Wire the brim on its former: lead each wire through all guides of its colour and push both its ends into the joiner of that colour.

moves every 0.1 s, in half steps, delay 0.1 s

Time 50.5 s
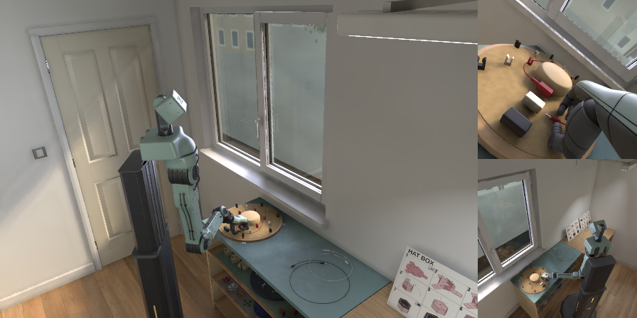C524 R479835733509599506579489560007t522538628i523576631m508552590r487548580e427771626

hold
Rt500499502
Rt500501502i500498500
Rt501504502i501495500
Ri501495500
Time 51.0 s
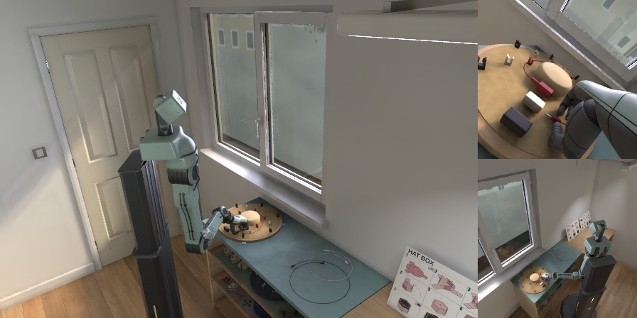C524 R479835733508599507579489560006t522539628i524575631m508552590r487548580e427771626

R502506500t500503501i500494500
Ri500495500
Rt500501501i501494500
Rt500499501i501494500
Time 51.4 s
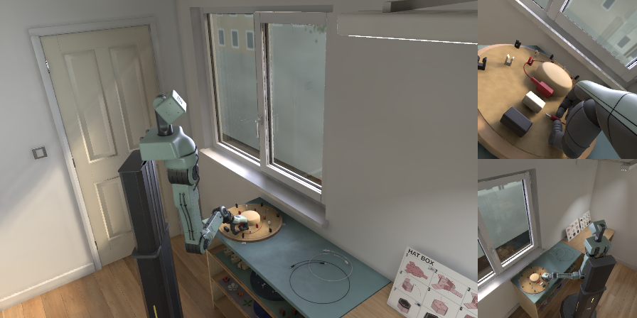C524 R479835733508599507579489560000t522542628i524568631m508552590r487548580e427771626

Rt500499500i500498499m500500499
Rt500502498i500498497m500500496r500500497
Rr500500496
Rt501504500i501497499m500500496
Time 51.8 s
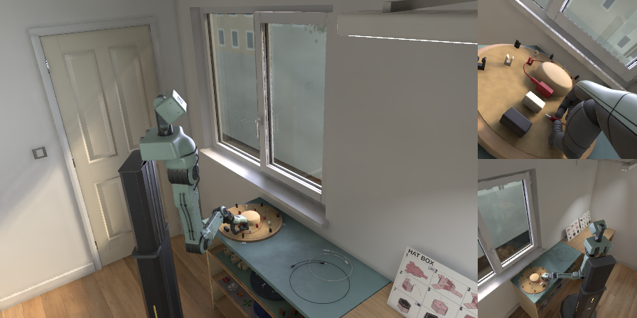C524 R479835733508599507579489560000t522542627i525566630m508552587r487548578e427771626

Rm500500496r500500497
Rm500500496r500500497
Rt500503499m500500496r500500497
Rm500500496r500501497
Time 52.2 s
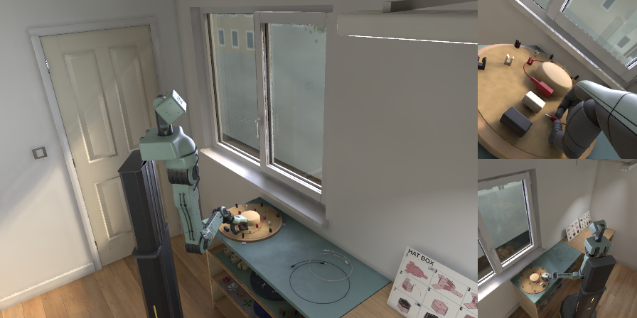C524 R479835733508599507579489560000t523543628i525566631m508552582r487548574e427771626

hold
R500498500m500501498r500501498
R500490500
Ri500496498r500501498
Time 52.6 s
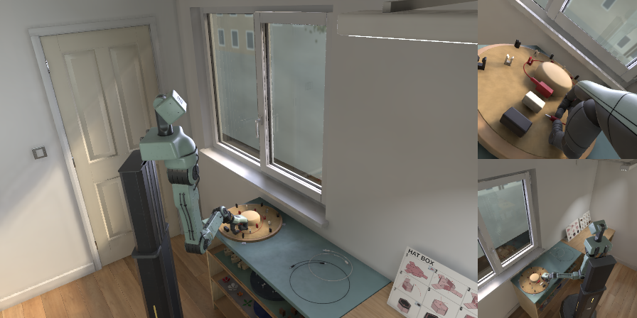C524 R479835733508599506579489560000t522543628i525566631m508553578r487550571e427771626

hold
hold
hold
R501496498498496499500t501507497i501493496m500500501r500500501
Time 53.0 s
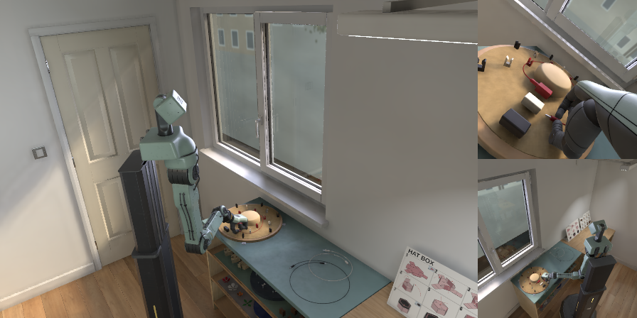C524 R479834733508599506579489560000t522543628i525566631m508553578r487550569e427771626

R503492495497490495500t502513494i502488493
R504490493496482493500t502516492i503485491m500500499r500501500
R504486491494476491500r500501498
R505484486493472489500m500500498
